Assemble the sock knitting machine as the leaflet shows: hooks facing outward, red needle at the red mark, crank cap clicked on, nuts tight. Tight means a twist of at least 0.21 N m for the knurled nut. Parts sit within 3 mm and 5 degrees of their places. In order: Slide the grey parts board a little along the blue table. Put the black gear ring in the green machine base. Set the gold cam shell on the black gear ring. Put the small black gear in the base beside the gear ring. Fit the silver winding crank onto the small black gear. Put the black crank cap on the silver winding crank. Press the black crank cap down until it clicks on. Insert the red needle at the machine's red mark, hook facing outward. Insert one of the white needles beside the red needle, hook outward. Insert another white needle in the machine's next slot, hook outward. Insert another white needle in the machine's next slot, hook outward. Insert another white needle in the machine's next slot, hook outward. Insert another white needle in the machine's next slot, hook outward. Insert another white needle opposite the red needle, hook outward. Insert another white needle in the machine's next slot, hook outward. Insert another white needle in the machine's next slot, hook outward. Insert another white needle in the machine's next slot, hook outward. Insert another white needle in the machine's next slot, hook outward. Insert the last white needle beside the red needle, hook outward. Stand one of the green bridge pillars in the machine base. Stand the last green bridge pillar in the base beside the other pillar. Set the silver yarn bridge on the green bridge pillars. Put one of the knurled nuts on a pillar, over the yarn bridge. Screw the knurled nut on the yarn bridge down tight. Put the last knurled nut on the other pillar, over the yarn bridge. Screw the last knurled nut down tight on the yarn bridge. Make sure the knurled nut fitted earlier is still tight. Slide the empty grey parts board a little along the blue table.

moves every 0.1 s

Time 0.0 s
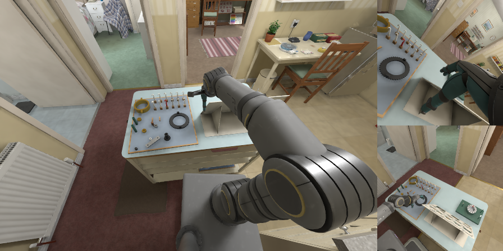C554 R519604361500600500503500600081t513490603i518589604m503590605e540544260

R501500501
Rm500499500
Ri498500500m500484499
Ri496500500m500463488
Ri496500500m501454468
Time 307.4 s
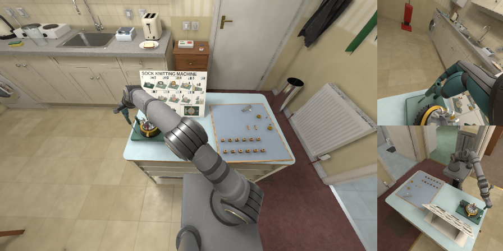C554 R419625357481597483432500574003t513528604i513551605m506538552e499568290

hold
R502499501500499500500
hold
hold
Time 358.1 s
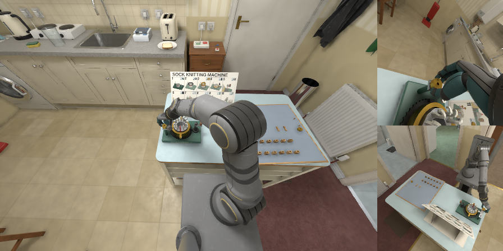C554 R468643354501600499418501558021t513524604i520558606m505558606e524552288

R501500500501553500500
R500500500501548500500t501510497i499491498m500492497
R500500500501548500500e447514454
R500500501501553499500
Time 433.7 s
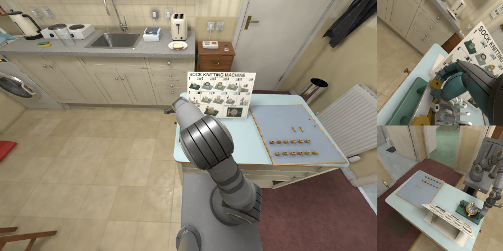C554 R494643372499600498528502596021t512522604i520557605m506555604e507557281

R497498501502570498500e450546507
R497498502501571498500
R497499502501571499500
R498499501500562499500
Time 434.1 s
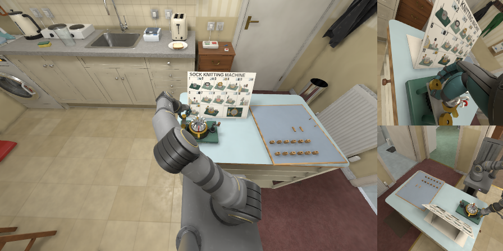C554 R494643372499600500588501548021t510521604i520555605m506554604e493571285

R498500501500542499500t506514497m499495499
hold
hold
hold
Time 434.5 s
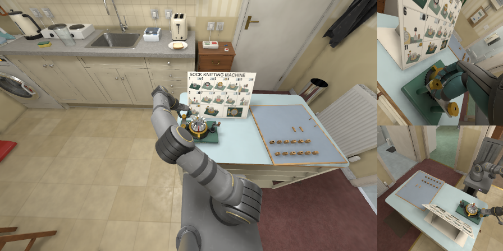C554 R494643372500600500599500513021t511522604i520556605m504555605e491579292

hold
R499499502500492500500t506511497
R499499502500482500500t503505499i500497499m500498499
R500499502500463500500t500499500i500501500m500501500
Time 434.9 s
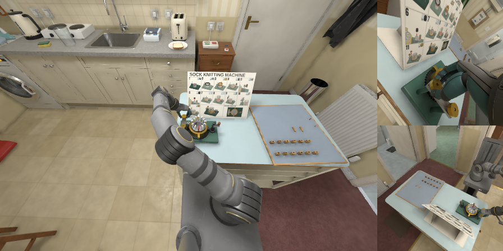C554 R494643372500600500598500519021t511522604i520557605m504555605e491578291

R500499502500447500500i500501500
R500499500500435500500t500499500i500502500m500502500
R500500499500431499500t500499500i500503500m500502500
R501500498500430499500t499498500i500503500m500503500
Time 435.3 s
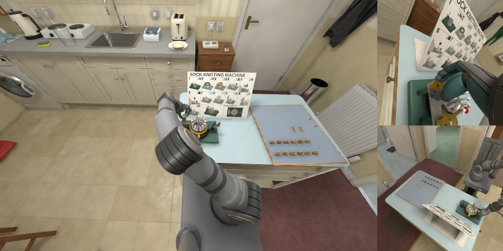C554 R494643372500600500568500574027t511519604i520559605m504558605e497565281

R501501498500431500500
R500500499500437500500
R500499499501446501500t501499500m500502500
R500498500501452501500t501500500m501501500e554483519
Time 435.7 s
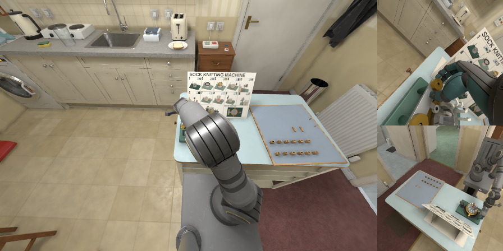C554 R494644371501600499502501600030t511517604i520560605m504560605e514553283

R501497501501456501500t502500500m501501500
R502497502501458500500t501500500e551495522
R502496502501459500500
R501496502500457501500e544505524
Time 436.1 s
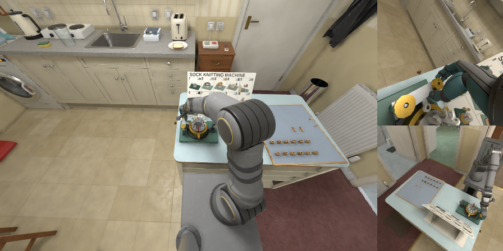C554 R494644371502600500456501590031t512517604i520560605m505561605e530551289

R500496502500448502500e543512529
R499497502499439502500e540520535
R499496502500432503500
R500497502500429503500
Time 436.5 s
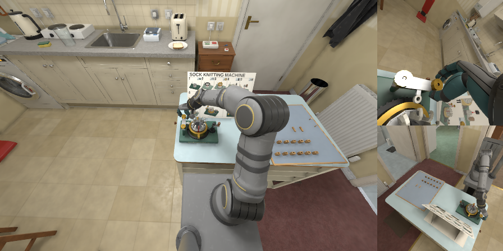C554 R494643371502600500412502547031t512517604i520561605m505561605e543556299

R501497502499429503500
R502499502499429502500
R502500501499429501500
R502500501499436500500
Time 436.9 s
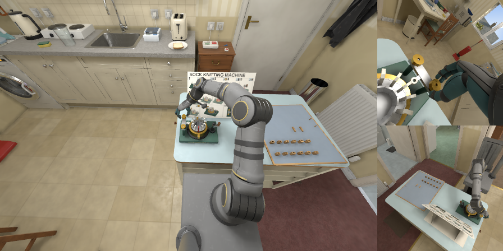C554 R493643372500600501405500469031t512517604i520561605m505561605e545570314

R503501500499456500500
hold
R502500499
hold
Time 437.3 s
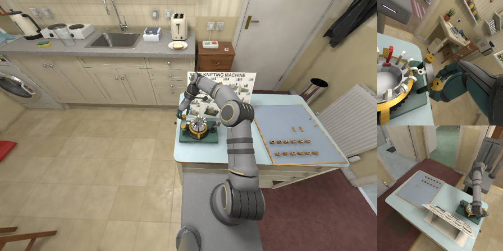C554 R494643372500600500423500436031t512517604i520561605m505561605e541580320

hold
R501499500500502500500t500501500m500499500
R501499500500504500500t500505500i500496500m500495500
R501499500500506500500
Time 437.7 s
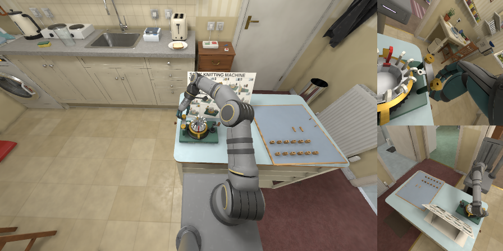C554 R494643372500600500422500437028t512519604i520560605m505559605e541580320

R501500500500511500500t500505500i500496500m500495500
R501499500500528500500t500501500i500499500m500499499
R501499500500548500500t501506498i499497499m500497498
R501499499500563500500t502511497i499495499m500495498e514450462
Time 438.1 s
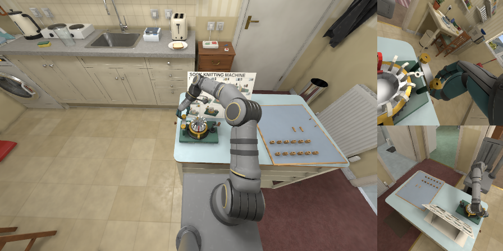C554 R494643372500600500409500459023t512521604i520558605m505557605e544573316

R501499499500570500500t502513496i499494498m500495498
R501499498500572500500t502513497i499494499m500495499
R501499498500572500500
R501500498500567500500t504514497
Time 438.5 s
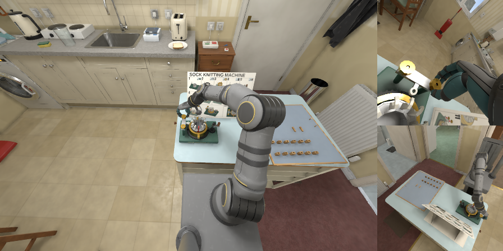C554 R494643372501600500406501535021t510522604i520557605m505555605e544558302

R501500498500562500500
R500500499501555500500
R499500499501549500500
R499500499501544501500t505512497i499493498m500495498e453495474
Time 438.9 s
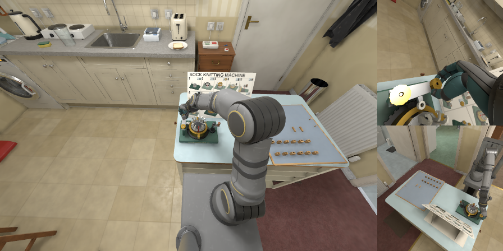C554 R494643372501600499447501585020t511523604i520558605m505556605e533552291

R498500499501542501500e451500475
R498500499501545500500e447507475
R498500500500550499500
R498499501501556499500
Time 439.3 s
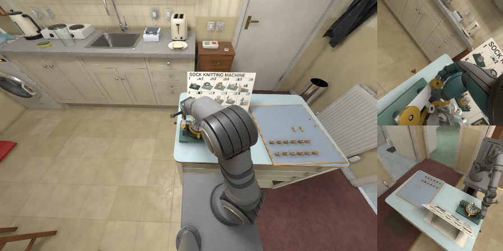C554 R494643371499600498495502600020t511524604i520558605m505556605e517552284

R498498501502562498500
R498498501502568498500
R497498502502571498500
R498499502502572499500
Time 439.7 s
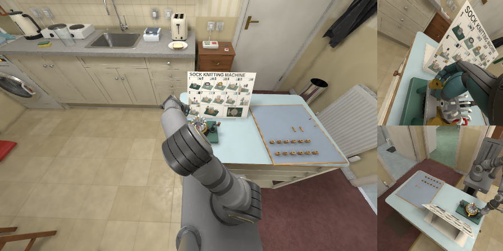C554 R494643372499600499562501578021t511522604i520557605m505555604e498563281

R498499502501572499500
R498500502500566499500t506514496m499496499
R499500502500546499500
hold
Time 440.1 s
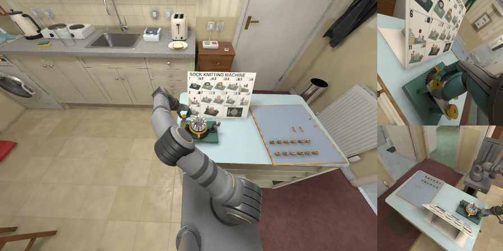C554 R494643372500600500599500516021t510523604i520557605m505555605e491579292

hold
Rt508513497
R500499502
Rt507512497
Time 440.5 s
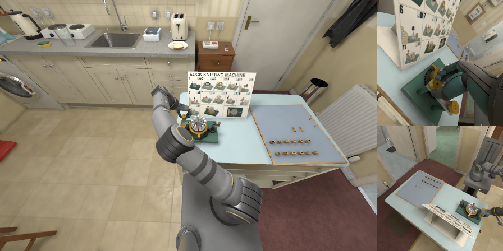C554 R494643372500600500600500509021t511523604i520557605m504555605e491580294

R500499502500494500500t503505499i500497500m500498500
R500499502500486500500t499500500i500501500m500501500
R500499502500469500500t499499500m500501500
R500499502500452500500t499499500i500502500m500502500
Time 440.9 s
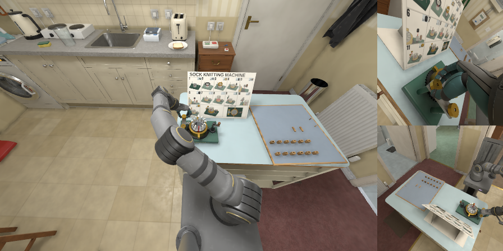C554 R494643372500600500598500522024t510521604i520558605m504557605e491578290

R501500500500438500500t500498500i500503500m500502500
R501500499500431500500t500498500i500503500m500502500
R501500498500428500500i500501500
R501501498500427500500i500499500
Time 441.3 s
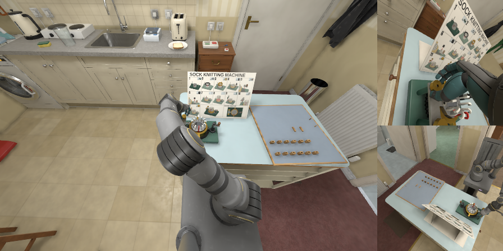C554 R494643372500600499559501581029t510518605i520561605m504560606e499563281

R501500498500433500500i500499500
R500499499501443500500t500499500
R500498500501451501500t501499500m501501500e554480517
R501497501501456501500t502499500i500501500
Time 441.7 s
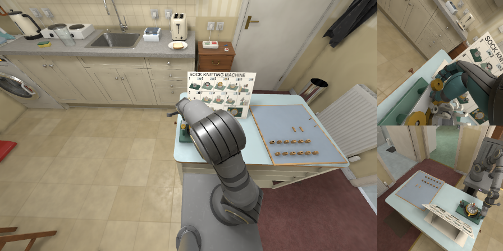C554 R494644371501600499494501600029t510518605i520560605m504560606e516553284

R502497501501458501500e552493522
R502496502501459501500
R501496502501459501500e545503522
R500496502500452501500
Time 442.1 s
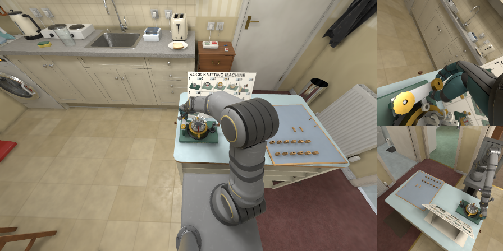C554 R494644371502600500450501587031t512517605i520561605m505561606e532551291

R499497502500442502500
R499497502500434502500
R500496502500429503500
R501497502499427503500
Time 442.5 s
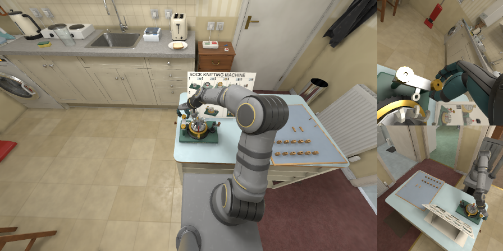C554 R493643372502600501407502536031t512517605i520561605m505561606e544558301

R502498502499427502500
R503499502499427501500
R503500501499428501500
R503501500499444500500
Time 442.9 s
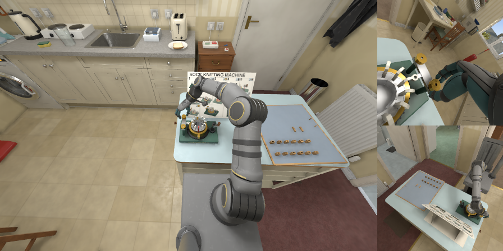C554 R493643372500600501410500456031t512517605i520561605m505561606e544574316

R503501499498466500500
hold
hold
hold
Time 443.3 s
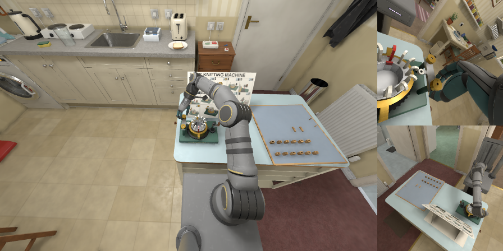C554 R494643372500600500427500432031t512517605i520561605m505561606e539582321

hold
R500500500500502500500t500505500i500497500m500495500
R500500500500504500500t500506500i500495500m500494500
R501499500500507500500
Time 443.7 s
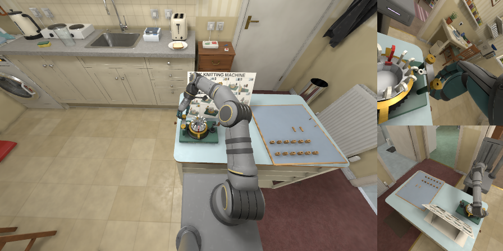C554 R494643372500600500425500433024t512521605i520558605m505557606e540581321

R501499500500512500500t500502500m500499499
R501499500500529500500t501505498m500497498
R501499500500549500500t502510497i499496499m500494498e519457472
R501499500500564500500t502512497i499495499m500494498
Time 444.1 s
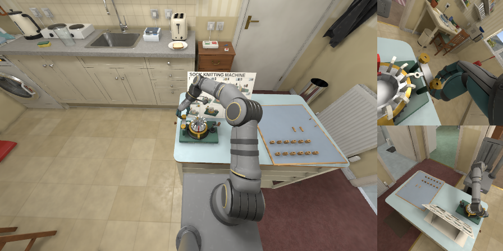C554 R494643372500600500407500463022t512522604i520557605m505555605e544575317

R501499499500572500500t502512497i499494498m500494498
R501499499500574500500t502513496
R501499498500574500500
R502499498501569500500t503514497i499496499m500496499
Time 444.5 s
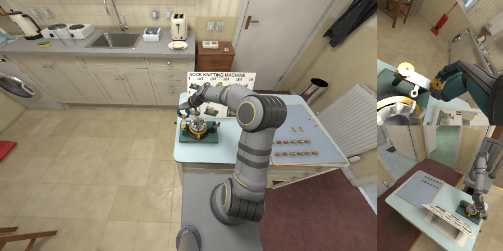C554 R494643372501600499410501543021t511522604i520556605m505555605e545559303

R501500498501563500500
R501499499501556500500
R500499499500550500500
R499499499500545500500e452495473
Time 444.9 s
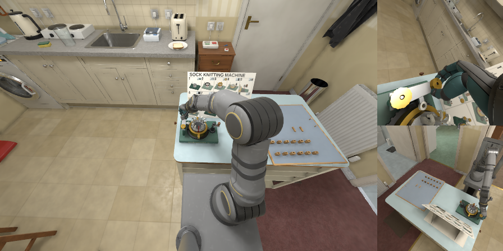C554 R494644372501600499453501588021t512523604i520558605m505556605e533552291

R498499500501542500500t503511497i499493498m500494498
R498500500501543500500e447506476
R498500500501548499500
R498499501501554499500
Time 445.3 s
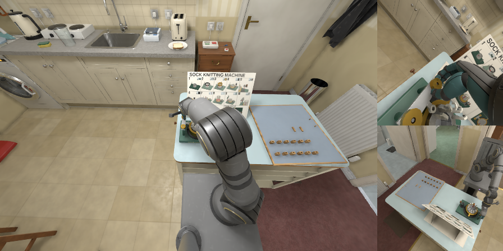C554 R494644371499600498501502600021t511523604i520558605m505556605e517553284

R498498501501562498500
R498498502502568498500
R498498502502572498500
R498498502502573498500t504513496i499495499
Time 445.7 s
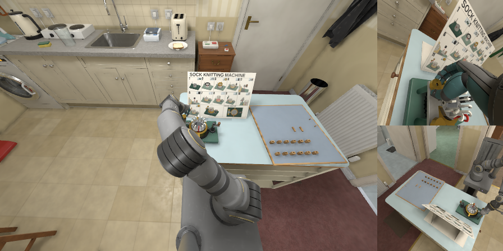C554 R494643372499600499569501572021t510522604i520556604m505555605e497564280

R498498501501574498500
R498499501500570499500
R498499501500551499500t507514496
R499499501499528499500
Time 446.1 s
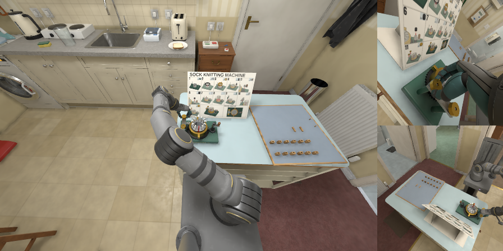C554 R494643372500600500600500509021t510522604i520557605m505556605e491580292

hold
hold
R500499502500501500500
hold
